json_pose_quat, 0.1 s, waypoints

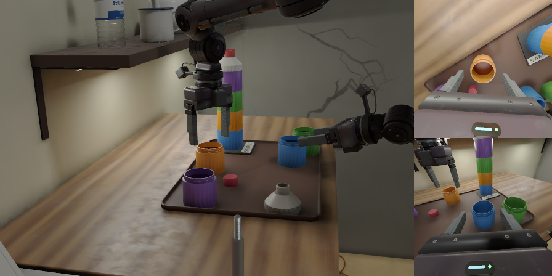R 445 55 79, 96 6 -28, 7 -100 0, 80. L 625 218 92, 0 0 -100, -16 -99 0, 89. Base. Camera -54 1026 393, 62 -73 -28, -77 -64 -3
{"right": {"position": [0.445, 0.055, 0.079], "rotation": [0.019, -0.798, -0.027, -0.601], "gripper": 0.080}, "left": {"position": [0.625, 0.218, 0.092], "rotation": [0.001, 0.997, -0.080, 0.001], "gripper": 0.089}, "base": [0.000, 0.000, 0.000]}

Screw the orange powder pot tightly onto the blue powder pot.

{"right": {"position": [0.477, 0.058, 0.052], "rotation": [0.022, -0.799, -0.024, -0.601]}, "left": {"position": [0.627, 0.218, 0.053], "rotation": [0.000, 0.997, -0.080, 0.000], "gripper": 0.082}}
